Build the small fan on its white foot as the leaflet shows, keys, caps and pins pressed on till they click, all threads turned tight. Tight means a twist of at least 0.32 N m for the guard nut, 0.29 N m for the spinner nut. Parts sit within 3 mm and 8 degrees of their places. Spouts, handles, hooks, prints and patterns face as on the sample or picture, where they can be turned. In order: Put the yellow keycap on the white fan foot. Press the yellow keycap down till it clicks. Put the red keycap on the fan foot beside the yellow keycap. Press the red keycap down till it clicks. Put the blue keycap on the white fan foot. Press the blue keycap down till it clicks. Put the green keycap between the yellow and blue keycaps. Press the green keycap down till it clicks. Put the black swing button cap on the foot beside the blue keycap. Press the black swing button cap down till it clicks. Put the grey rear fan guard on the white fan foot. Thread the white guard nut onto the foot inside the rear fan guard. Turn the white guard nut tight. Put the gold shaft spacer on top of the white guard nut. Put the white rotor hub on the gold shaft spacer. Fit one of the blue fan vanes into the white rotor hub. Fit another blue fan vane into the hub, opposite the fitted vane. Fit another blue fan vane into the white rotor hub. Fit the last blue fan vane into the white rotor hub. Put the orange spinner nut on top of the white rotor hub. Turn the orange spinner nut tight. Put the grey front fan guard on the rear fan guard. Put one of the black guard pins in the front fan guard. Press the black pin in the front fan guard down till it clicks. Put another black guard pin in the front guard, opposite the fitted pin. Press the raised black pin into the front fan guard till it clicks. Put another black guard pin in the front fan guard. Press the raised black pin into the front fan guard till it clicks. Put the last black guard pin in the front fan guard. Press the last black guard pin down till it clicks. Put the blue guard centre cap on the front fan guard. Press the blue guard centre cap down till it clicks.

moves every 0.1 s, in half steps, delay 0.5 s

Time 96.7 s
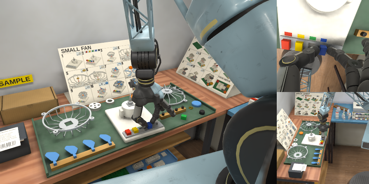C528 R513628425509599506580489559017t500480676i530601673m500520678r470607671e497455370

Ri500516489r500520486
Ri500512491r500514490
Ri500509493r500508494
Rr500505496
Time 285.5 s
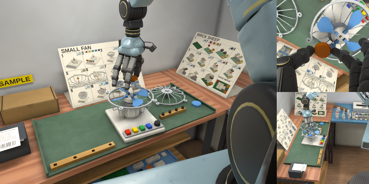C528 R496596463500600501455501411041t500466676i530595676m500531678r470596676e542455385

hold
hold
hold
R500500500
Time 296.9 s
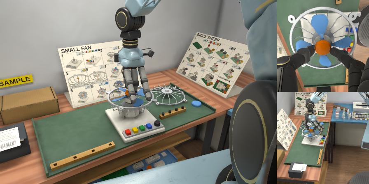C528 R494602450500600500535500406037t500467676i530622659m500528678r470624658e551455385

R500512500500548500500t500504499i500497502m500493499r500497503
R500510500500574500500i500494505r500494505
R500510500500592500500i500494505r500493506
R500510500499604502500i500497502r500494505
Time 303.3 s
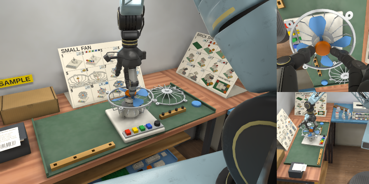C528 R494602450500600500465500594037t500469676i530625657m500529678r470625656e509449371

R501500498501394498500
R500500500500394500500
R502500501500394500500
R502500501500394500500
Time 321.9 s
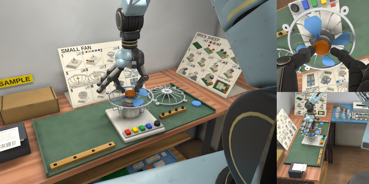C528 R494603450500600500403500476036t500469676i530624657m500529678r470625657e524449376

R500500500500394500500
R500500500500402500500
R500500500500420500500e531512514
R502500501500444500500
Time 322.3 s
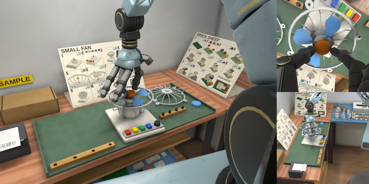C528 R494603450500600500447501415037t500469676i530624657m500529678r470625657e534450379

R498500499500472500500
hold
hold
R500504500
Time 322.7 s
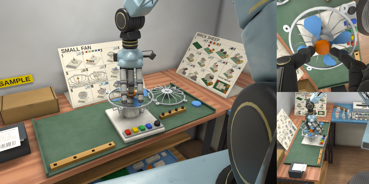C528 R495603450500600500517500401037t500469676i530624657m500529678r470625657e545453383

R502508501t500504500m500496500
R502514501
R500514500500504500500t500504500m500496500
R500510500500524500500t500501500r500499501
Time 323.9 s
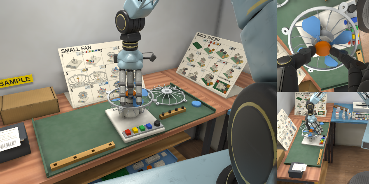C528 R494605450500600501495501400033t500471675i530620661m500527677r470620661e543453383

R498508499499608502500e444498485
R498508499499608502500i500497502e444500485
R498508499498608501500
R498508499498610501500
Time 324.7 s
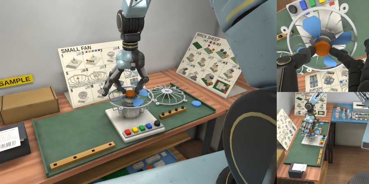C528 R494605450500600500400500502033t500470675i530605671m500527677r470604672e523450376

R496508499499608502500
R498508499499608502500
R496508499500608500500e442516484
R496508499500610500500e440518484
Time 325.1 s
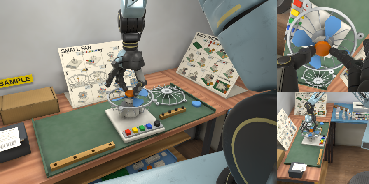C528 R495605450500600500430500571033t500470675i530604672m500527677r470604672e513450373

R496508499500608500500e442520484
R496508499499606502500e446520486
R498508499499604502500
R496510499500604500500
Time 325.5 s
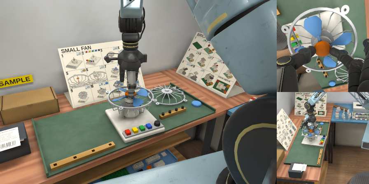C528 R495605450500600500499500600033t500470675i530604672m500527677r470604672e503452370

R496508499500604500500
R496508499500604500500
R499510498500604500500
R499508496499604502500
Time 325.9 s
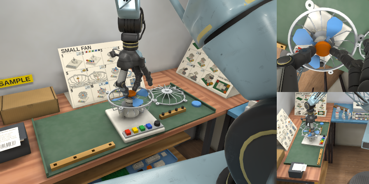C528 R495605450500600500568500573033t500471675i530604672m500527677r470604672e492455367

R499508498498602501500e450534487
R497510497498602501500e448538486
R495510494498600499500e450538487
R497510497500594500500e457534489
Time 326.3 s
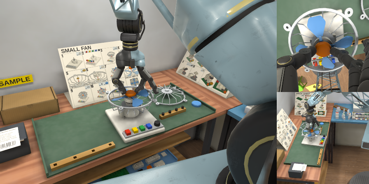C528 R495605451500600500600500509033t500472675i530604672m500528677r470604672e482459363

R498510499499580502500e465530491
R500510500499560502500
R500500500500484500500
hold
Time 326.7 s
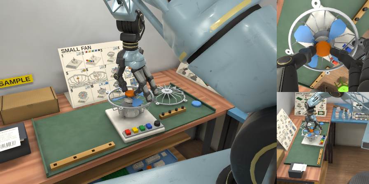C528 R495605450500600500581500441033t500472675i530604672m500528677r470604672e473465360

R500502500
hold
hold
R499498502500500500500t500502499m500495499
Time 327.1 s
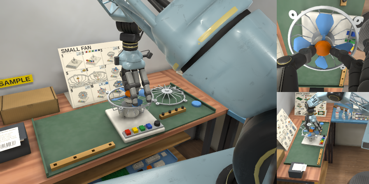C528 R495605450500600500546500411033t500471675i530604672m500528677r470604672e466470358

R499494502500496500500t500501500m500499500
R499494502500480500500t500499500m500501500
R502496501500462500500
R502498501500440500500t500498500m500501500
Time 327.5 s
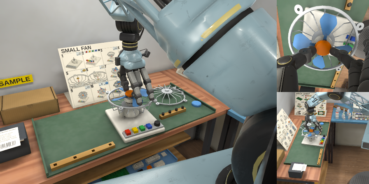C528 R494604450500600500560500420032t500472675i530604672m500527677r470604672e468468358

R502498501500422500500t500496500i500504498m500503500r500504498
R500498500500414500500t500492500i500512492m500507500r500512492
R500500500500416500500t500492500i500514490r500515490
R500500500500430500500i500513491r500514490
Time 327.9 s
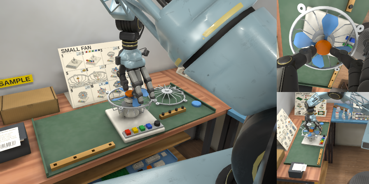C528 R494603450500600500567500426033t500472675i530604672m500528678r470604672e469467358

R500500500502446501500i500510492r500510492e520488504
R500498500502470501500i500507494
R498500499500490500500r500502498
R500500500m500501501r500504496
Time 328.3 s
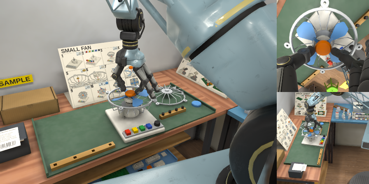C528 R495603450500600500596500472042t500467675i530611668m500532678r470611668e476462361

hold
R501502498
R502510499
R505518497
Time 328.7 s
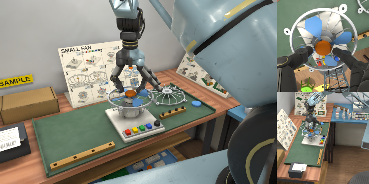C528 R494603450500600501600500505049t500463675i530623658m500535678r470621660e480459362

R504518499
R502510499
hold
hold
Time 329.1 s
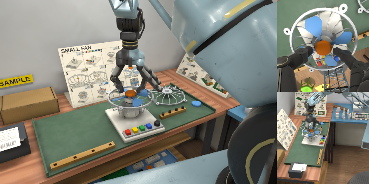C528 R494604450500600500600500504050t500462675i530624657m500536678r470621660e480459362

Rt500501501m500497500r500504497
Rt500504501m500494500
hold
Rt500505500m500494500
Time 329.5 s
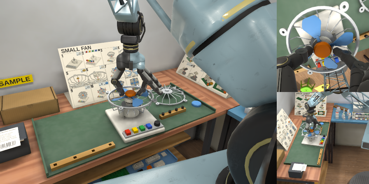C528 R495607450500600500600500504050t500462675i530624657m500536678r470621660e480461363

Rt500501500m500494500
Rt500511497i500498502m500484495r500497502
Rt500522493i500493506m500468487r500493506
Rt500531488m500456479r500493506
R500500500i500492506m500457479r500492506
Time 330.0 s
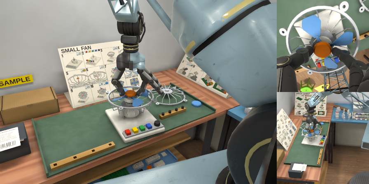C528 R495607450500600500600500504044t500464676i530624657m500532678r470624658e480461363

Rt500531489i500492506m500456479r500492506
Rt500530489i500492506r500492506
Ri500492505r500492505
Ri500492505r500492505
Ri500492505r500492505
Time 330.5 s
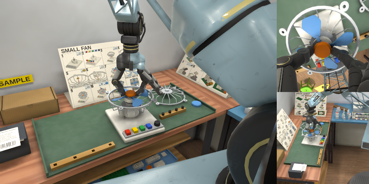C528 R495607450500600500600500504039t500467676i530619662m500529678r470619662e480461363

Ri500492505r500492505
Ri500492504r500493504
hold
hold
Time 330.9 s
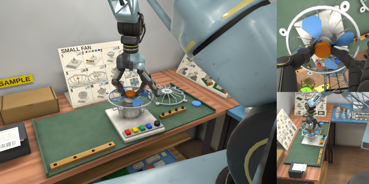C528 R495607450500600500600500504038t500468675i530610668m500529678r470610669e481461364

Ri500496501
R502498501
R502502501
R502504501501502498500
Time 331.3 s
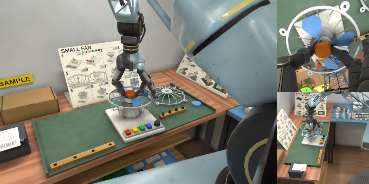C528 R495607450500600500600500504038t500468675i530600674m500529678r470600674e481461364

R502504501501508498500
R502504501501516498500
R502504501500524500500
R502504501500528500500
R502504501498530499500
R502504501499528498500
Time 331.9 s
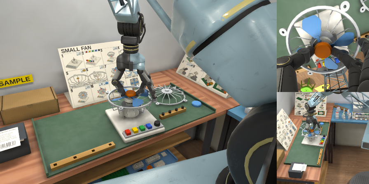C528 R495607450500600500600500504038t500468675i530594676m500529678r470598675e480461364

R500500500500494500500
hold
hold
hold
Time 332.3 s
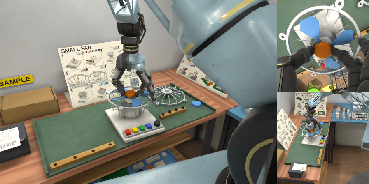C528 R495607450499600501600501490037t500468675i530594676m500529678r470598675e479462363

hold
R502498501t500521493m500468487r500499500
Rt500506499m500490498r500499500
R502494501t500499500m500500501r500501500
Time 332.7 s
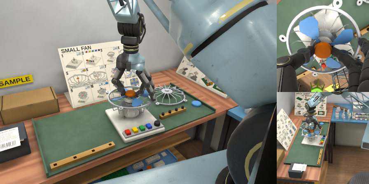C528 R495607450499600500599501489037t500468675i530594676m500528678r470598675e479462363

R500490500m500501500r500501500
R500488500
R500486500t500500499m500500499
R500484500t500497500i500504498m500502499r500503498
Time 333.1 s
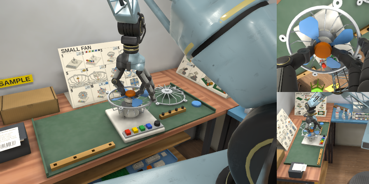C528 R495607450499600500599501488038t500468675i530594676m500529678r470598675e479462363

R500486500t500493500i500513494m500507499r500512493
R500490500t500494501i500520489r500515491
Rt500497500m500504500r500515490
Rt500499500i500515490r500512491
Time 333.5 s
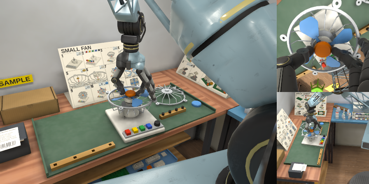C528 R495606450499600500599501488043t500466676i530594676m500532679r470599675e479461363

Ri500511492r500510492
R500502500t500501500i500510492m500499500r500509493
R498510499499492496500t500502500i500505496m500497500
R498518499499486491500t500507499i500499501m500490498r500499500
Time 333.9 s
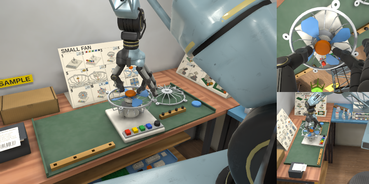C528 R495603450499600500599501488052t500461676i530605671m500537678r470608670e480460361

R498520499500484492500t500501500i500501499m500499500r500501499
R500514500501488496500r500504497
R502508501r500505496
Rr500503497
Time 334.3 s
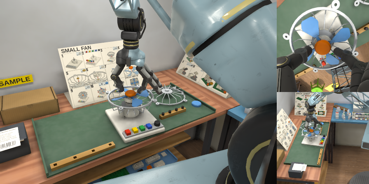C528 R495603450499600500599501488054t500461676i530621660m500538678r470622659e480460361

hold
Rt500501500m500499500
Rt500504500m500496500
hold
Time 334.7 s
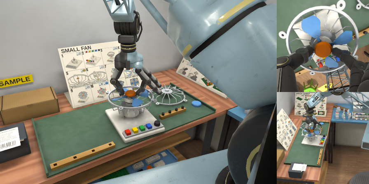C528 R495606450504600500600496498048t500463675i530623658m500534677r470622660e477462362

Rt500504500m500496500
Rt500504500m500496500
Rt500504499m500493498r500499501
Rt500515496i500495505m500477493r500494505
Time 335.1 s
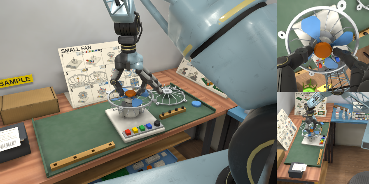C528 R495607450504600500600496499049t500463676i530624657m500535678r470625657e477462362

Rt500525491i500493506m500462484r500493506
Rt500529489i500493506m500458481r500492506
Rt500530489i500492506m500457481r500492506
Ri500492506r500492506
Ri500492506r500492505
Rt500528490i500492505r500492505
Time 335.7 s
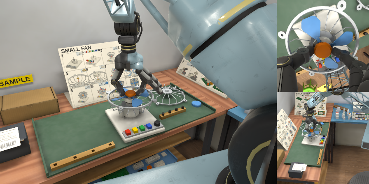C528 R495607450504600500600496498041t500467675i530624658m500531678r470623658e477462362

R501498498i500492505r500492505
R501500498i500494504r500492505
Ri500493504r500492505
R500500500i500495502r500493504
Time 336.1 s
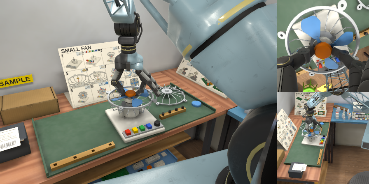C528 R495607450504600500600496498038t500469675i530614666m500530677r470613666e477463362

Ri500498501
Ri500498501
Ri500496502
Ri500497501r500499500
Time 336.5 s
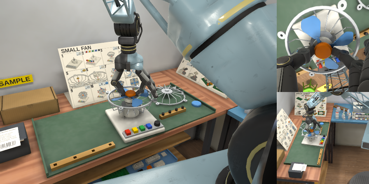C528 R495608450504600500600496498037t500469675i530605672m500529677r470604672e477463362

R501500498500506500500
R501500498500512500500i500498501r500499500
R502500501500518500500i500497501r500498500
R502500501500522500500
R501500498500524500500
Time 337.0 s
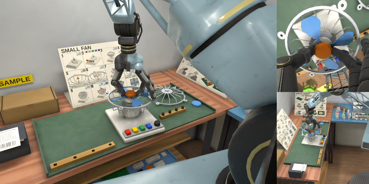C528 R495608450504600500600496498037t500469675i530598675m500529677r470597676e477463362

R501500498500524500500
R500500500500492500500
hold
hold
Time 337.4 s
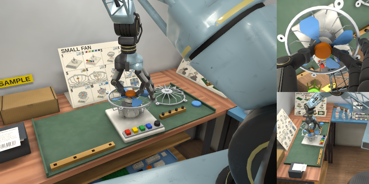C528 R495608450504600500599496489037t500469675i530595676m500529677r470595676e476463362

hold
hold
R502500501500502500500
Rt500525491m500461483
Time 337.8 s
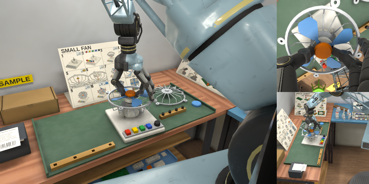C528 R495608450504600500599496488037t500469675i530594676m500529677r470594676e475464362

R500498500t500512497m500482495
R502496501t500499500m500499500
R502494501m500500501
R500492500m500500499
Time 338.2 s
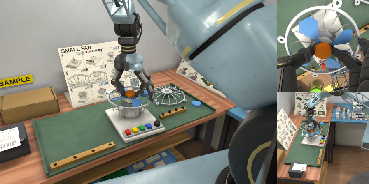C528 R495608450504600500599496487037t500469675i530594676m500529677r470594676e476464362

R500488500t500501499m500500499
R500486500t500499499i500504498m500501499r500504498
R500482500t500495500i500509496m500505500r500509496
R501484498t500493500i500516491m500506500r500519490
R501488498t500495501i500517490r500517490
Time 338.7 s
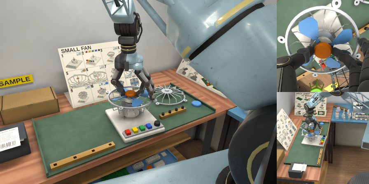C528 R495607450504600500599496487042t500466675i530594676m500531678r470594676e476463362

Ri500516489r500516490
Ri500513491r500512491
Ri500510492r500509493
Ri500507494r500505496
